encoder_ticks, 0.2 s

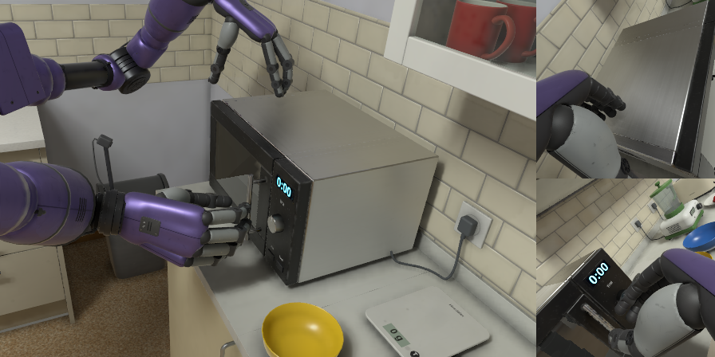R joints 111 -15 -118 105 -163 78 24, 662 379 123, 39 88 -26, 91 -41 0, 28, tips 26 55 217, 37 109 219, 7 109 219, -22 110 213, -48 113 191. L joints 18 76 36 109 81 -105 11, 546 767 282, 0 0 -100, -100 -1 0, 168, tips 26 19 216, 37 -182 218, 7 -183 219, -22 -184 213, -49 -181 180. Torso joints 412. Camera 962 -443 693, -23 84 -49, 95 30 8
3314,1881,703,3237,189,2939,2324,28,26,55,217,37,109,219,7,109,219,-22,110,213,-48,113,191,2250,2912,2454,3292,2971,856,2178,168,26,19,216,37,-182,218,7,-183,219,-22,-184,213,-49,-181,180,412

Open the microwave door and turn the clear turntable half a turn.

3313,1875,705,3224,192,2933,2320,28,27,55,217,37,109,219,7,109,220,-22,111,213,-48,113,191,2250,2912,2454,3292,2971,856,2178,168,26,19,216,37,-182,218,7,-183,219,-22,-184,213,-49,-181,180,412
